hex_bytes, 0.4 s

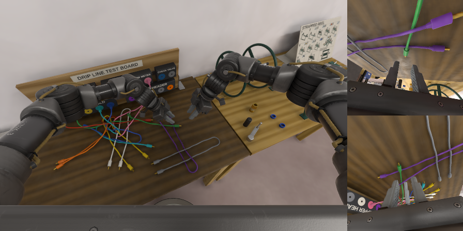R 84 584 428, -41 91 -8, 17 0 -98, 28. L -9 646 443, 57 82 -2, 3 1 100, 28. Base. Head 0 54. Camera 723, 0 81 58, 100 0 0

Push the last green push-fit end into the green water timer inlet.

800800800800800800BF1815802831800800800BFD800800800800800
